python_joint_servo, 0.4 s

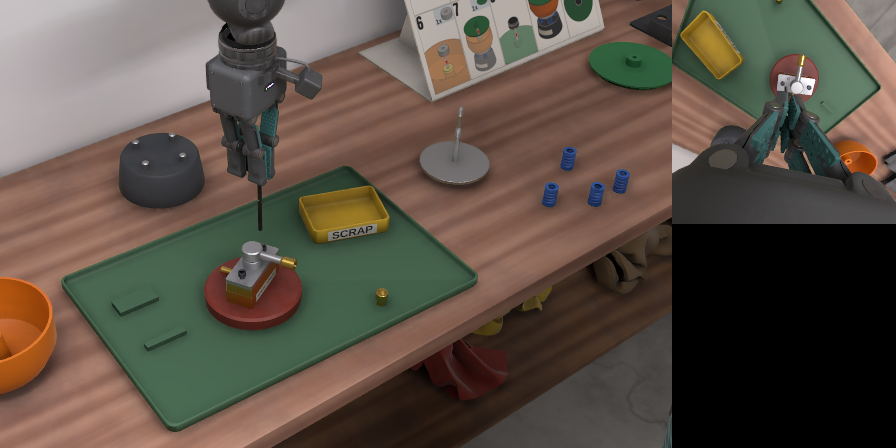R joints 129 12 55 91 -49 -70 49, 742 76 196, 0 0 -100, -17 99 0, 4. Torso joints 572. Camera -2 807 957, 50 -59 -63, -75 -66 3
arm.servo_j([2.253, 0.215, 0.967, 1.583, -0.859, -1.229, 0.859])
arm.gripper.move(0.004)
torso.move(0.572)

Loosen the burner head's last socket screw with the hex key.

arm.servo_j([2.370, 0.147, 0.786, 1.603, -0.678, -1.120, 1.660])
arm.gripper.move(0.000)
